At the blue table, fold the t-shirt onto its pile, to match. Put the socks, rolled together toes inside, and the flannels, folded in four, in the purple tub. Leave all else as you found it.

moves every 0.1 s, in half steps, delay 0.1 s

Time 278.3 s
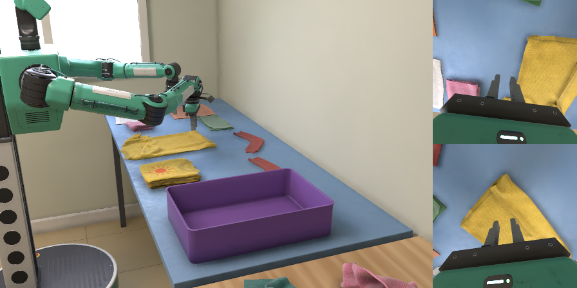C520 R469663753502599511485511402026e437615659 L445660806500600500533500406022e356608834

R446488487498500501500e504502482 L531498509
R444490486e503504488 L529500507
R441492488498500501500 L527500507
R443492488498500501500 L527498507
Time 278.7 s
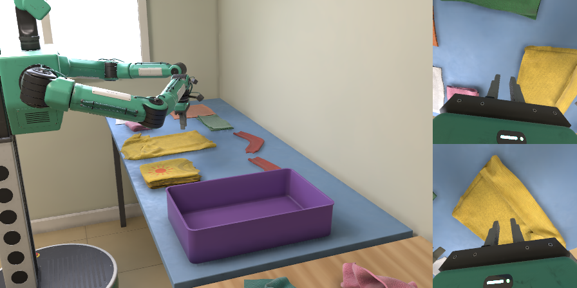C520 R457661751502600510485510402026e438615655 L452661808500600500533500406022e361608831

R443494488496500501500 L523498508502498500500
R444494493 L519500507
R444494495 L516500504
R445496497498498501500 L514500501
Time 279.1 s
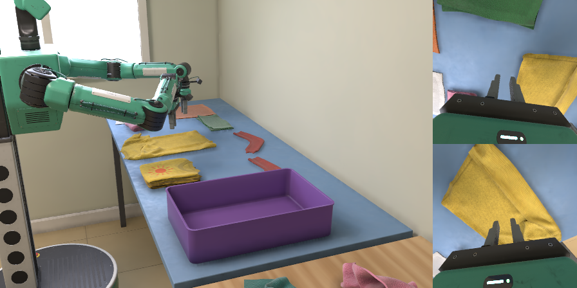C520 R444660749502600508485508402026e437618654 L457661810500600501534501406022e365608828

R444498503496500501500 L513502497
R440500510496500501500 L512504495
R438502520e491504531 L513504491500498500500
R438504528498500501500e488502540 L512506484
